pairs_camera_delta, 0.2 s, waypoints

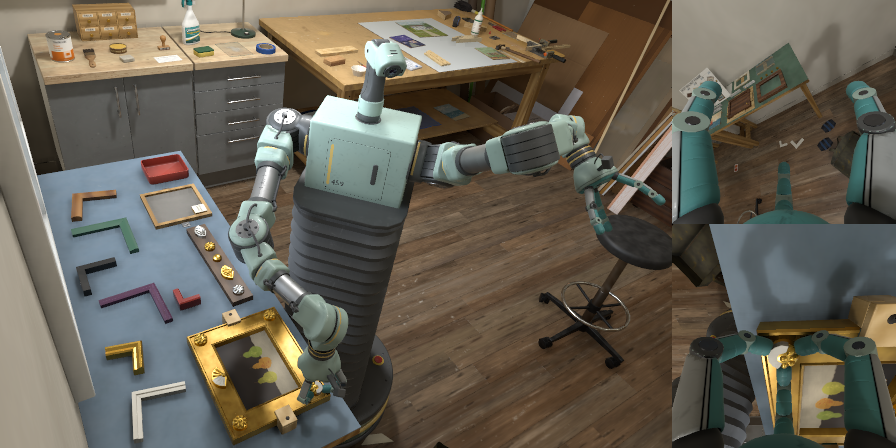R -49 388 1178, -12 78 62, -99 -10 -6, 26, tips 0 -22 132, 18 10 132, -17 10 132. L 642 -12 1138, 42 87 -26, -85 27 -46, 142, tips 0 82 147, 71 -41 147, -71 -41 147. Base. Camera 1053, 12 -78 -62

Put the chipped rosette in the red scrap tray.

R: position x=+2 y=-9 z=-8 rotation rx=-0.1 ry=+0.0 rz=+0.0 grip=-14 thumb thumb_x=+0 thumb_y=+19 thumb_z=-13 index index_x=-25 index_y=-15 index_z=-23 middle middle_x=+25 middle_y=-15 middle_z=-23 | L: position x=+0 y=+0 z=+0 rotation rx=-0.1 ry=+0.0 rz=+0.0 | base forward=+0 left=+0 turn_left=+0.0
